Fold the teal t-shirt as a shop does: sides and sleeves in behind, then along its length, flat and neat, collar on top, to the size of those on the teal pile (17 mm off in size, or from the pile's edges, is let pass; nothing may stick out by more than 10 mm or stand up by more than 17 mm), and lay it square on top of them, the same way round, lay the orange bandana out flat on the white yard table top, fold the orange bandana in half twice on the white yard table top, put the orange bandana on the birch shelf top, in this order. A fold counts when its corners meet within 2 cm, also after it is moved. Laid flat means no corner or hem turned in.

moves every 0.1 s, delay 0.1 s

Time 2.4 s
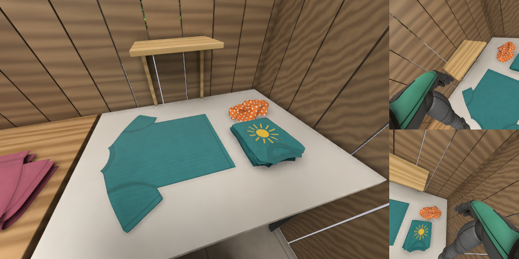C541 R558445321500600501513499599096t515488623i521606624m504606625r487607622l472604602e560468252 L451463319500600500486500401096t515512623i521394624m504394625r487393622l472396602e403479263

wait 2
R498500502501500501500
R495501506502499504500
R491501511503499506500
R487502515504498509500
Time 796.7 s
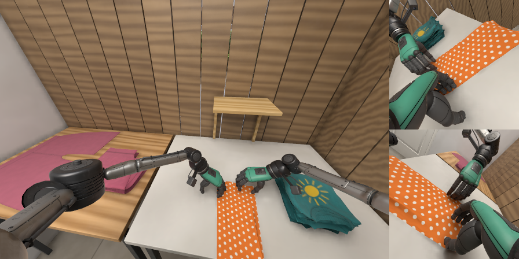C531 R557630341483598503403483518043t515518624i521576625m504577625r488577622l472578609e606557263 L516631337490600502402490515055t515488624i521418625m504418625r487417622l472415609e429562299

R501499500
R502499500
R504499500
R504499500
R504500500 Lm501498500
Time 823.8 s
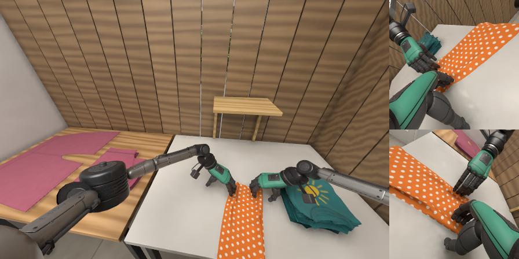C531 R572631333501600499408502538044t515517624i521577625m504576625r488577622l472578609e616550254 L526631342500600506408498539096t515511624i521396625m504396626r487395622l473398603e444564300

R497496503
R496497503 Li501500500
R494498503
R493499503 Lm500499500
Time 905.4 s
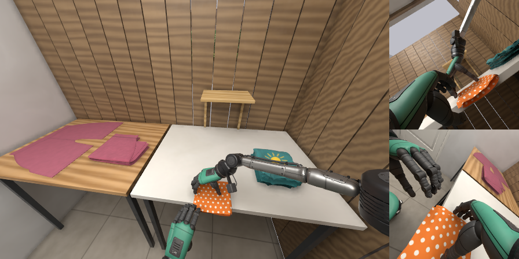C531 R511629337501600500401501517091t510488623i521595626m504595626r487595621l472595607e588551280 L498630310532553579480585451062t515492625i521415625m504415625r487414622l472412609e402593233

R501505500
R500504500
R500504499
R500503500
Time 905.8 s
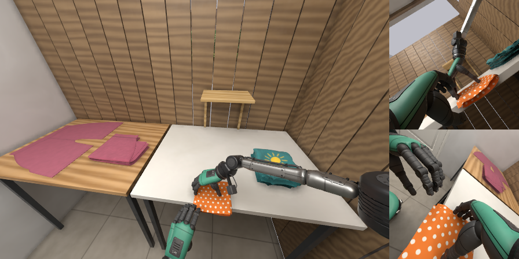C531 R511631337501600500402501517091t510488623i521595626m504595626r487595621l472595607e588553280 L498630310532553579480585451062t515492625i521415625m504415625r487414622l472412609e402593233

R500504500
hold
R500504499
hold
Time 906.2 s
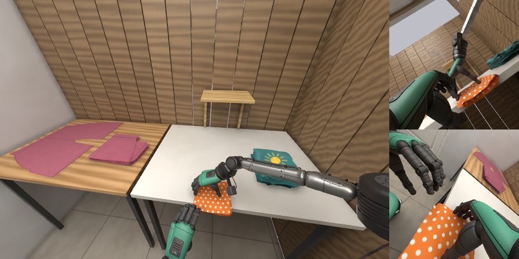C531 R511632338501600500402501517091t510488623i521595626m504594625r487595621l472595607e587553280 L498630310532553579480585451062t515492625i521415625m504415625r487414622l472412609e402594233

hold
R501503498
R500503497
R500503496
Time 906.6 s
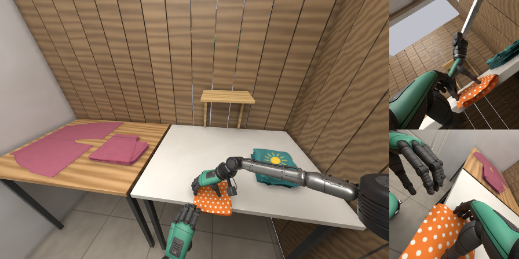C531 R511632337500600500402500517091t510488623i521595626m504594625r487595621l472595607e588554280 L498630310532553579480585451062t515492625i521415625m504415625r487414622l472412609e402594233

R500503496
R500503496
hold
hold
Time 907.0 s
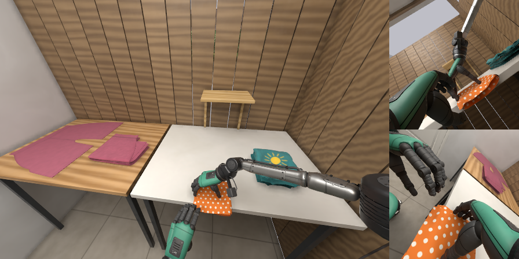C531 R511632336500600500402500517091t510488623i521595626m504595625r487595621l472595607e588553279 L498630310532553579480585451062t515492625i521415625m504415625r487414622l472412609e402594233

R501503498499500499500
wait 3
Ri500490500m500487500r500487500l498499500
hold
Ri500491500
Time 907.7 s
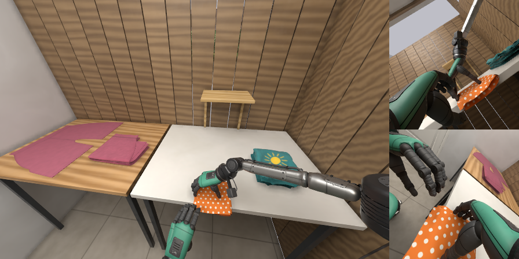C531 R511632336500600500402500518090t510488623i521593626m504594625r487592622l472594607e589553279 L498630310532553579480585451062t515492625i521415625m504415625r487414622l472412609e402594233

Ri500494499l499503499
Ri500496500
Rl499503499
Rl500500499
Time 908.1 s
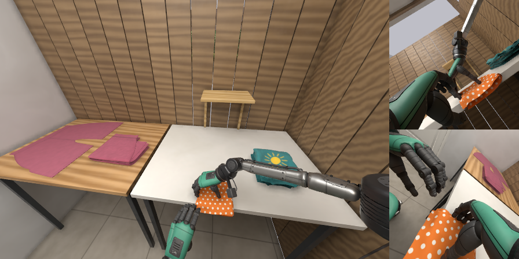C531 R511632336500600500402500518080t510488623i521582625m504583625r487582621l471593608e589553279 L498630310532553579480585451062t515492625i521415625m504415625r487414622l472412609e402594233

Rl500499500
Rl501497501
Rl502493502
Rl501494501
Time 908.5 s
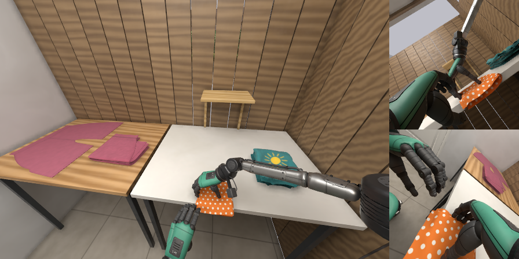C531 R511632336500600500402500517079t510488623i521582626m504583625r487582621l470593608e589553279 L498630310532553579480585451062t515492625i521415625m504415625r487414622l472412609e402594233

Rl501497500
Rl501497500
hold
R501503499500500500500
R502503499
R502503499500500501500
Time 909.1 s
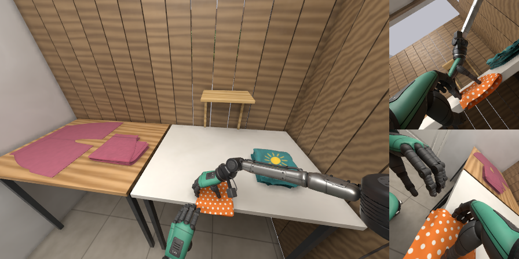C531 R511632336500600500402500517079t510488623i521582626m504583625r487582621l473584609e589553279 L498630310532553579480585451062t515492625i521415625m504415625r487414622l472412609e403594233

R502503500500500501500
R502503500500500501500
R501503500500500501500
hold
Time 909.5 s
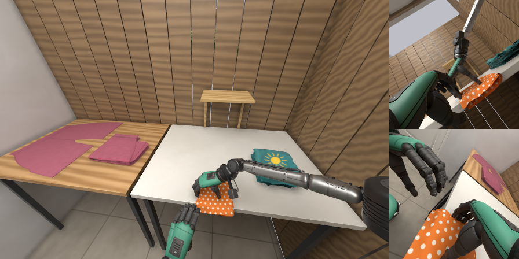C531 R511632336498600501402498517079t510488623i521582626m504583625r487582621l473584609e589554278 L498630310532553579480585451062t515492625i521415625m504415625r487414622l472412609e402594233

R501503499
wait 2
Ri500493500m500493501r500493500l499494500
Ri500488500m500490501r500489500l499491501
Ri500488500m500490501r500489500l499491500
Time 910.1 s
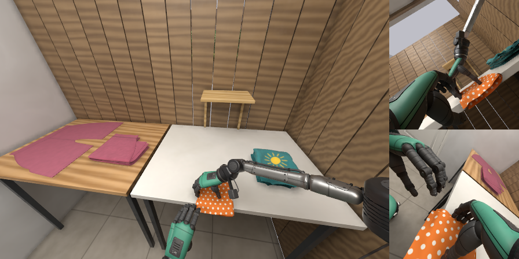C531 R511632336497600501402497518078t510488622i521581626m504581625r487581621l473582609e590555278 L498630310532553579480585451062t515492625i521415625m504415625r487414622l472412609e403594233

Rm500491500r500493500l501493500
hold
hold
hold
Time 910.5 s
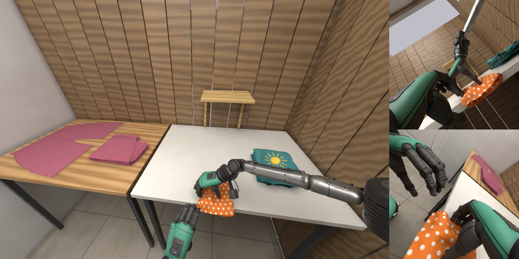C531 R511632336497600501402497518067t510488622i521570626m504570625r487570621l472572610e590555278 L498630310532553579480585451062t515492625i521415625m504415625r487414622l472412609e402594233

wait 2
L500501501t500497500i500504500m500504500r500504500l500504500
L501503503t500496500i500505500m500505500r500505500l500505500
L502504504i500505500m500505500r500505500l500505500
L502504505t500497500i500503500
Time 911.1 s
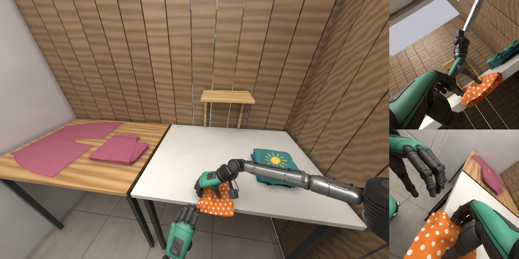C531 R511632336497600501402497518066t510488622i521569626m504569625r487569621l473572610e590555278 L498630311532553579480585451055t515489625i521419625m504419625r487418622l472417609e403594233

L503504506m500501500
L504504507t500491499i500505500m500502500
L505505508501499499500t500499500i500501500m500501500
L506505509503498498500i500499500m500500501
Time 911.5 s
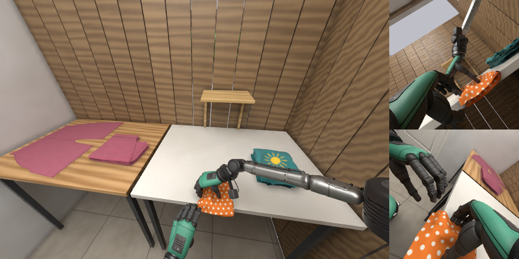C531 R511632336497600501402497518066t510488622i521569626m504569625r487569621l473572610e590555278 L499632313532553579480585451046t515483624i521423625m504421625r487420622l472418609e405595234

L507506509503498498500t500503500m500499500
L508505509503499499500i500499500
L507505508503498499500
L507505507504498499500
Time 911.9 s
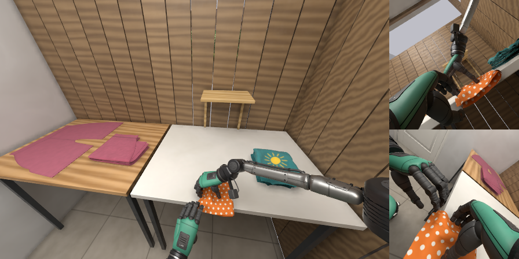C531 R511632336497600501402497518066t510488622i521569626m504569625r487569621l473572610e590555278 L502634317531549582483587455050t515486624i521421625m504421625r487420622l472418609e410598236

L507506506504498499500
L507505506504498499500
L507505506503498499500
L506503507503498499500
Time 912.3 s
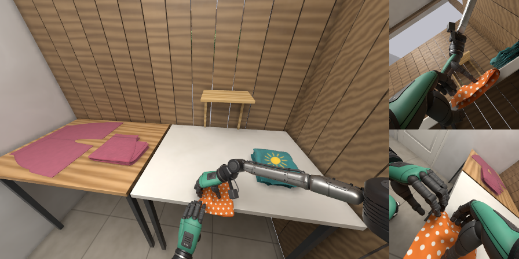C531 R511632336497600501402497518066t510488622i521569626m504569625r487569621l473572610e590555278 L504636319529543585486590459050t515486624i521421625m504421625r487420622l472418609e415601238

L506503506503499499500
L506501506503499499500
L505501506503498499500
L504501505504498499500
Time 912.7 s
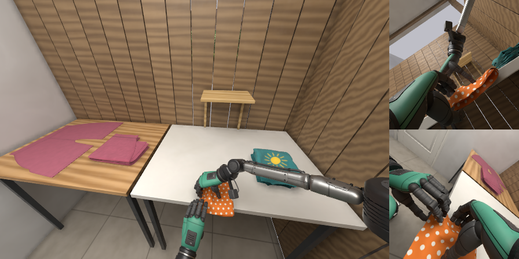C531 R511632336497600501402497518066t510488622i521569626m504569625r487569621l473572610e590555278 L507637322528539588488592463050t515486624i521421625m504421625r487420622l472418609e420602240

L503501505504498499500
L502500506503498499500
L502499506
L501500506
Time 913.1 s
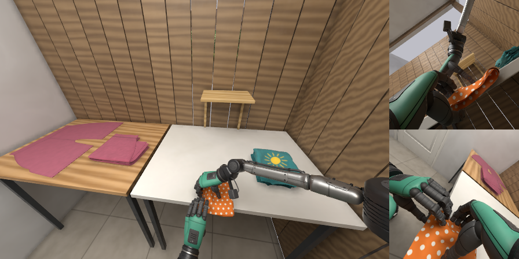C531 R511632336497600501402497518066t510488622i521569626m504569625r487569621l473572610e590555278 L508637324526534590490594467050t515486624i521421625m504421625r487420622l472418609e424603242

L501500506
L501500505
L501500504
hold
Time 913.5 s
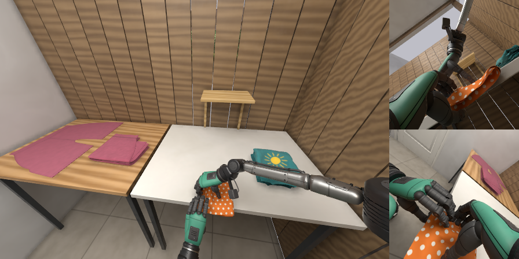C531 R511632336497600501402497518066t510488622i521569626m504569625r487569621l473572610e590555278 L508637326526535590490594467050t515486624i521421625m504421625r487420622l472418609e425604243

hold
L500500501
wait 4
L501500501
hold
Lr501500500
hold
hold
L500501501501500500500t500506500i500494500m500495500r500493500l500495500
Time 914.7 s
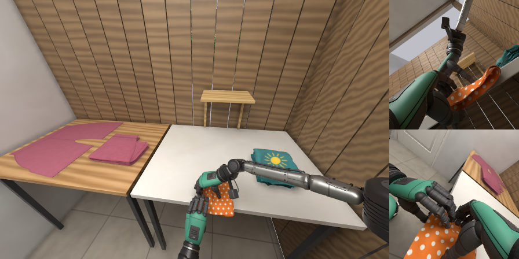C531 R511632336497600501402497518066t510488622i521569626m504569625r487569621l473572610e590555278 L508637327526534590490594467050t515486624i521421625m504421625r488420621l472418609e425604243

L500501500r500492500
L500501500501500499500r499492500
L500501500501500499500i500499500m500498500r499494500
L500502501502500499500
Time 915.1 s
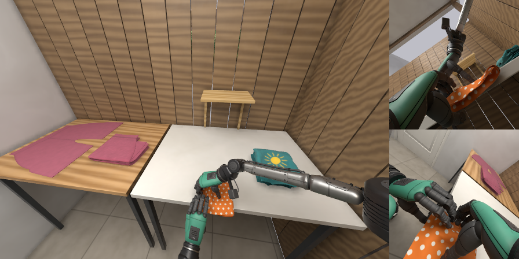C531 R511632336497600501402497518066t510488622i521569626m504569625r487569621l473572610e590555278 L508637326526533591491594468061t515491624i521415625m504416625r488414621l472413609e426604243

L500502501r499497501
L500502501501500500500
L500501501501500500500
L500501502502500499500r499499500
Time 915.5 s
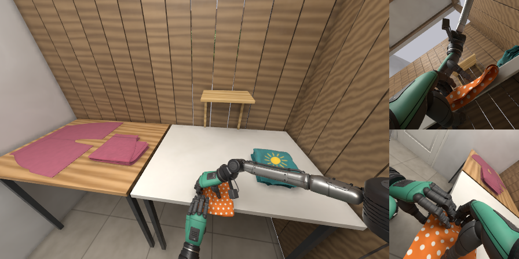C531 R511632336497600501402497518066t510488622i520569626m504568625r487569621l473572610e590555278 L508638327526531591491595470061t515492624i521415625m504415625r488412622l472413609e427604244

L500500503r499500500
L500500504r499500500
L500500504r499500500
Lr499501500
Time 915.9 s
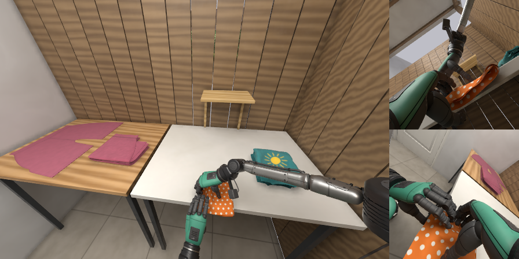C531 R511632336497600501402497518066t510488622i520570626m504568625r487569621l473572610e590555278 L509638327527529592492596472061t515492624i521415625m504415625r488413622l472413609e428604245

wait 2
L499499502t500498500i500502500m500502500r499501500l500501500
Lt500495500i500505500m500505500r500505500l500505500
L499498503t500495500r500505500
L499498503t500495500i500505500m500505500r499505500l500504500
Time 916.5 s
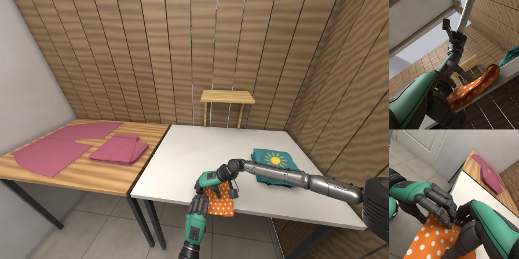C531 R511632336497600501402497518066t510488622i520570626m504568625r487569621l473572610e590555278 L508637328527529592492596472058t515490624i521417625m504417625r488416621l472415609e428604245

L499498502t500496500m500504500r499505500l500503500
L498499500t500493500i500504500m500502500
L498498499t501483498i500509499m500504499r499507500l500506500
L498497498498500500500t501478496i500512498m500506499r499508500l500506500
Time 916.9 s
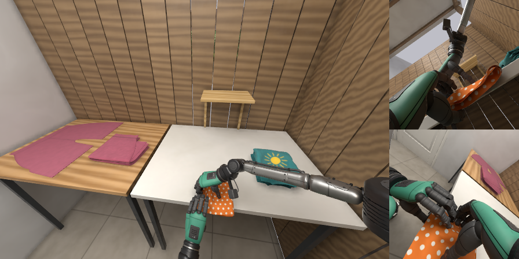C531 R511632336497600501402497518066t510488622i520570626m504568625r487569621l473572610e590555278 L508636328527529592492596472048t515485625i521422625m504422625r488420621l472420609e427604245

L499495497t499500500i500498500m500499500r500501500l500499500
L499493497499500500500t499505500i500493501m500497501
L500492496499500501500t498508501
L500494495498500501500
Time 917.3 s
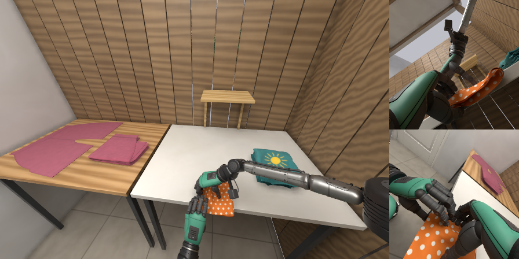C531 R511632336497600501402497518066t510488622i521569626m504568625r487569621l473572610e590555278 L508635326527530591492595471042t515481624i521426625m504423625r488424621l472422609e425603243

L500494496t500501500
L499494498499500500500
L500494499499500501500
L500495500498500501500t500499500
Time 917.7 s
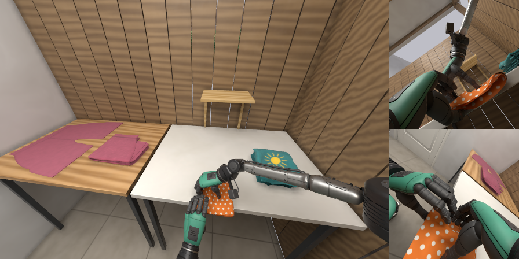C531 R511632336497600501402497518066t510488622i521569626m504568625r487569621l473572610e590555278 L507632325526533591491595469047t515484625i521423625m504422625r488423621l472420609e423603242

hold
L500499500
hold
hold
L500501501t500495500i500505500m500505500r500504500l500504500
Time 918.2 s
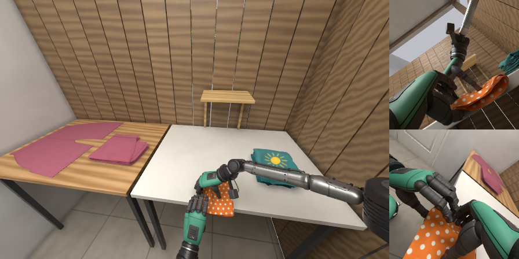C531 R511632336497600501402497518066t510488622i521569626m504568625r487569621l473572610e590555278 L507631325526534590490594467046t515484624i521423625m504422625r488423621l472420609e422603241

L500502501
L500502501t500495500i500505500m500505500r500504500l500504500
L500502501t500496500i500505500m500505500r500504500l501504500
L500502501t500496500i500505500m500505500r500504500l501505500
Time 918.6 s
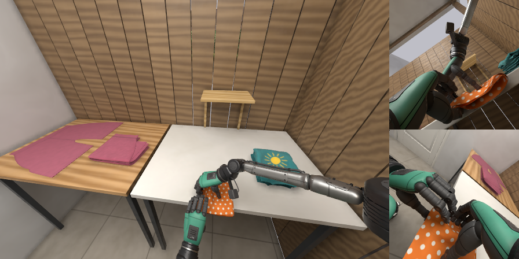C531 R511632336497600501402497518066t510488622i521569626m504568625r487569621l473572610e590555278 L507632325526534590490594467036t515479625i521428626m504428625r488427621l472425609e422603241

L500502500t500496500i500506500m500505500r500504500
L500502500499500500500t500495500i500506500m500505500r500504500l500504500
L500502500t500495500i500506500m500505500r500504500l500505500
L500502500t500495500i500506500m500505500r500504500l500505500
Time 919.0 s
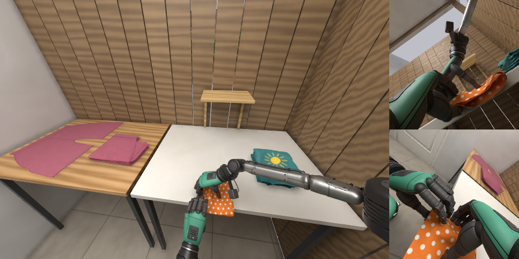C531 R511632336497600501402497518066t510488622i521569626m504568625r487569621l473572610e590555278 L507633325526535590490594466024t515474625i521436626m504434626r488432621l473430609e422603242

Lt500495500i500506500m500506500r500504500l500505500
L500501499t500495500i500506500m500506500r500504500l500505500
L500501499t500495500i500506500m500506500r500504500l500505500
L500502499t500495500i500506500m500506500r500504500l500506500
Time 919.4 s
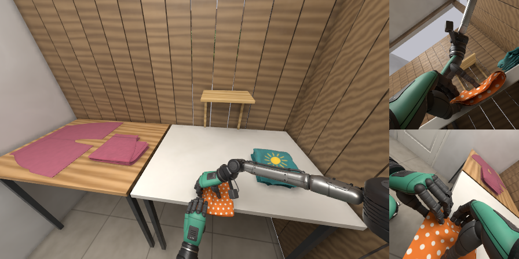C531 R511632336497600501402497518066t510488622i521569626m504568625r487569621l473572610e590555278 L507633325526535590490594466011t515468625i521443626m504441626r488437621l473437609e422603242

L500502499t500495500i500506500m500506500r500504500l500506500
Lt500495500i500507499m500506500r500504500l500506500
L500501499499500500500t500494499i500507498m500506499r500504500l500506500
L500501499t500493499m500507499r500504500l500506500
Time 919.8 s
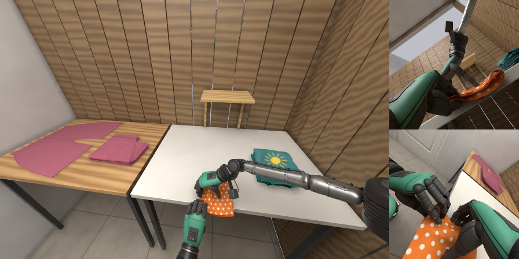C531 R511632336497600501402497518066t510488622i521569626m504568625r487569621l473572610e590555278 L507634324526535590490594466002t515464625i521448626m504447626r488442621l472444610e423603241

Lt500490497i499507498m500504498r500506500l500506500
Lt502475490i498515494m501508495r500509500
Lt504462481i497523489m501513493
Lt506458477i497525487m501514492
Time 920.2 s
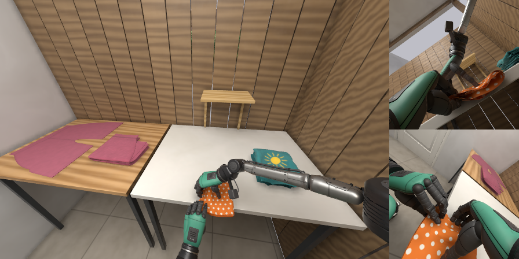C531 R511632336497600501402497518066t510488622i521569626m504568625r487569621l473572610e590555278 L507634324526536590490593466000t515463625i521448626m504448626r488450622l472451610e422603241

hold
Lt505460478m502513493
hold
Li496526487
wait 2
R501502499
R501501500
R500499500
R500497500
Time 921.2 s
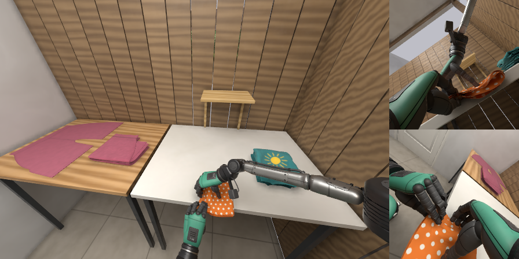C531 R511632336497600501402497518066t510488622i521569626m504568625r487569621l473572610e590555278 L507634324526535590490594466000t517462625i522447626m509448626r488452622l472451610e422603241

R500494500
R500491500500501500500
R501487500500502500500e505489501
R502486500500502500500
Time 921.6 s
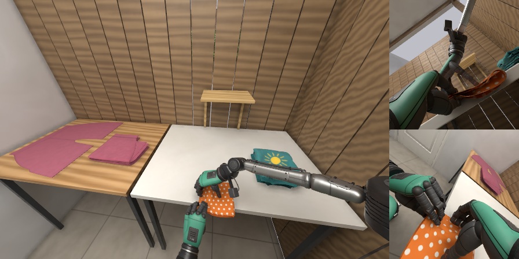C531 R511630336497600501402497518066t510488622i521569626m504568625r487569621l473572610e590553278 L507634324526535590490594466000t517462625i522447626m509448626r488452622l472451610e422603241

R502490500
hold
hold
hold
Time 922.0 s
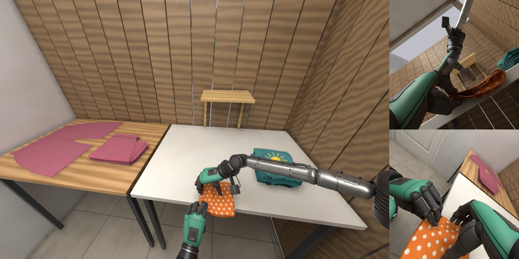C531 R511626336497600501402497520066t510488622i521569626m504568625r487569621l473572610e592550278 L507634324526535590490594466000t517462625i522447626m509448626r488452622l472451610e422603241

R502495499500503501500t505510502i500514500m500515500r500514500l500514500
R505491499501506502500t505516502
R510489498502509503500t504515501l500511499
R513491496502511504500t502511500
R517492494502513505500t501501501i500499500m501500500
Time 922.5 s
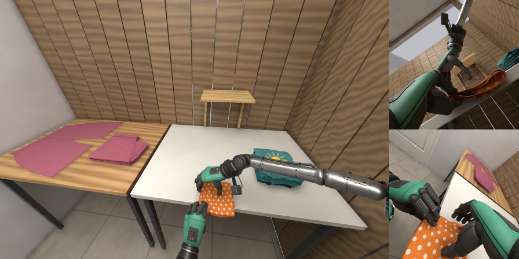C531 R513623335495600502404495526065t514502625i521582626m504582625r487582622l473585610e596548276 L507634324526535590490594466000t517462625i522447626m509448626r488452622l472451610e422603241

R519493493502513505500t501510500i500494499m501497499
R521494492502513504500t500501500i500501500m501500500e522488482
R521495492501512504500t500510499i500498500m500498500e520487482
R521495491501512504500t499500499i500504500m500502500
